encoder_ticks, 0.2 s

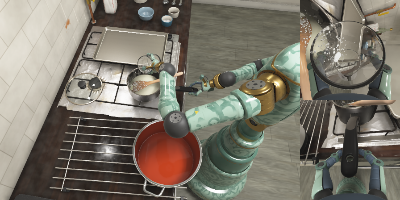R joints 33 5 -77 115 -1 -70 133, 285 180 100, 54 62 -57, 73 -68 -5, 26, tips 0 -18 96, 0 19 97. L joints 60 74 -69 112 -148 40 38, 480 280 178, 84 -7 -53, 48 -36 80, 68, tips 0 37 96, 0 -41 96. Torso joints 490. Camera -77 673 952, 43 -31 -85, -59 -81 0
2419,2111,1175,3362,2040,1253,3561,26,0,-18,96,0,19,97,2726,2885,1262,3325,368,2505,2481,68,0,37,96,0,-41,96,490

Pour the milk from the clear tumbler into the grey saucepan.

2420,2112,1178,3371,2043,1245,3560,49,0,-33,96,0,34,96,2752,2882,1248,3331,388,2528,2382,53,0,3,89,0,12,79,490
